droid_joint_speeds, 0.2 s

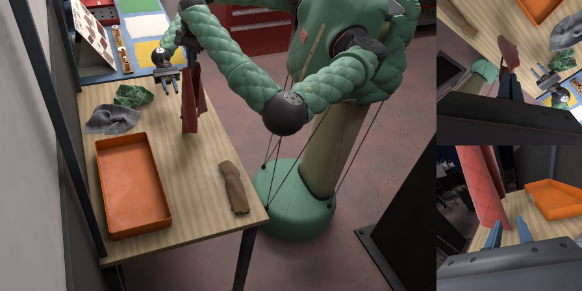R joints 66 56 -86 108 -22 37 -94, 706 -104 993, -1 98 -19, 100 1 0, 30. L joints 100 35 -84 114 102 -97 -68, 659 43 1222, 0 0 -100, 53 -85 0, 3. Torso joints 732. Base. Camera 966 1176 2011, -25 -65 -72, -95 31 5

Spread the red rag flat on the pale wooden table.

[-0.04, -0.04, 0.04, -0.04, 0.03, 0.01, -0.04, 0.72, -0.03, 0.00, 0.03, 0.00, -0.01, -0.03, -0.34, 0.95, 0.000, 0.000, 0.000, 0.00]
